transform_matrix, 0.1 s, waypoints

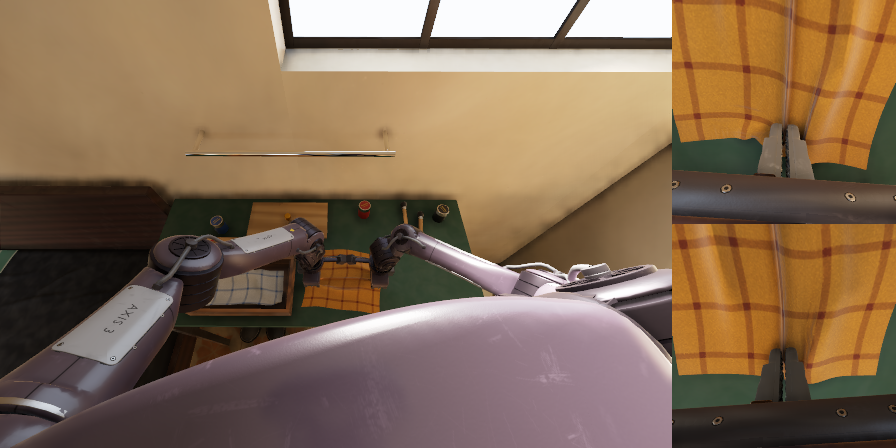R 356 -221 14, 0 0 -100, 95 -30 0, 3. L 416 -32 14, 0 0 -100, -95 31 0, 4. Base. Camera 119 -20 852, 49 -14 -86, -27 -96 0
right matrix: 0.298 0.955 0.000 0.356 0.955 -0.298 0.003 -0.221 0.002 -0.001 -1.000 0.014; gripper: 0.003
left matrix: -0.306 -0.952 -0.001 0.416 -0.952 0.306 0.000 -0.032 0.000 0.000 -1.000 0.014; gripper: 0.004
base: 0.000 0.000 0.000

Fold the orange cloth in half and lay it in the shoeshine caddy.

right matrix: 0.301 0.954 0.004 0.356 0.954 -0.301 0.003 -0.222 0.004 0.003 -1.000 0.026; gripper: 0.000
left matrix: -0.313 -0.950 0.002 0.417 -0.950 0.313 -0.002 -0.031 0.001 -0.003 -1.000 0.025; gripper: 0.000
base: 0.000 0.000 0.001
